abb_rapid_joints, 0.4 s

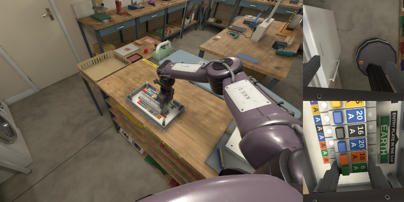R joints 83 28 -117 50 -62 14 -88, 597 -293 942, 0 0 -100, 43 -90 0, 44. L joints 4 128 -7 117 -69 32 132, 363 433 1220, 0 0 -100, 22 -98 0, 110. Torso joints 885. Base. Head -21 49. Camera 121 -24 1594, 62 -23 -75, -35 -94 0
T_ROB_R: MoveAbsJ [83.5,27.5,-117.3,49.8,-62.4,14.2,-88.3], vmax, fine, tool0;
T_ROB_R: g_MoveTo 44.0;
T_ROB_L: MoveAbsJ [3.5,127.9,-6.9,116.7,-68.9,32.3,131.9], vmax, fine, tool0;
T_ROB_L: g_MoveTo 110.0;
Set_torso [884.6];
Set_base [0.0,0.0,0.0];
Set_head [-20.6,48.7];

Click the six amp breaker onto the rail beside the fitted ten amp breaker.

T_ROB_R: MoveAbsJ [84.3,28.7,-116.9,52.3,-62.8,13.3,-87.7], vmax, fine, tool0;
T_ROB_R: g_MoveTo 34.3;
T_ROB_L: MoveAbsJ [4.1,128.1,-7.1,116.8,-69.1,32.5,131.7], vmax, fine, tool0;
Set_torso [883.5];
Set_base [0.0,-0.1,0.0];
